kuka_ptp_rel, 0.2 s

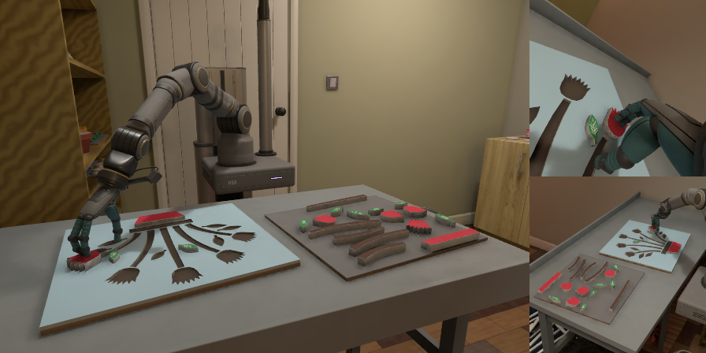R joints 47 54 10 70 -31 22 30, 526 -399 42, 0 0 -100, 67 -74 0, 58, tips 13 4 105, 18 74 105, 4 75 105. Torso joints 523. Base. Camera 1215 -286 329, -92 31 -24, 33 94 -2

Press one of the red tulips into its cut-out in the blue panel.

PTP_REL {A1 -0.37, A2 0.79, A3 -0.58, A4 -0.04, A5 -0.13, A6 -0.81, A7 0.44}
GRIP(57.9)
